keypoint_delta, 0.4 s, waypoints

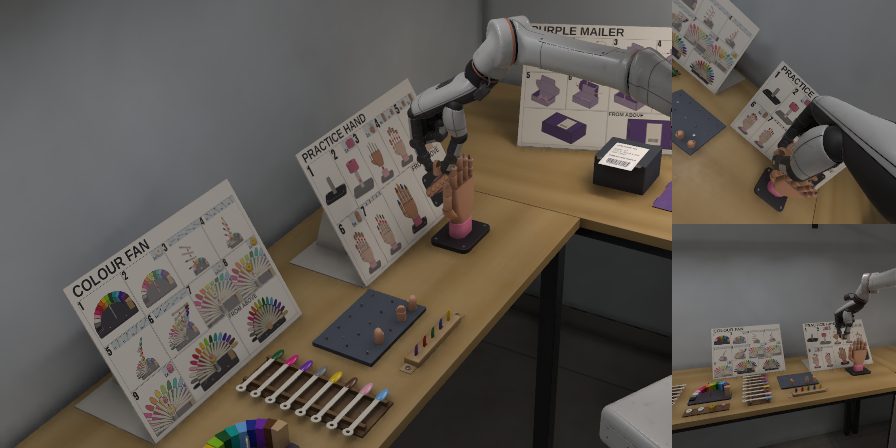R 141 968 1829, 0 100 -1, -91 0 42, 3, tips 21 49 176, 23 82 178, 10 64 89, -14 61 79, -31 60 72. Base. Camera 1200, -3 51 86, 100 6 0

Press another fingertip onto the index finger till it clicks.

R533500566498499503506499500t502515496i502487495m500499500r500500500l501500500 B500500500
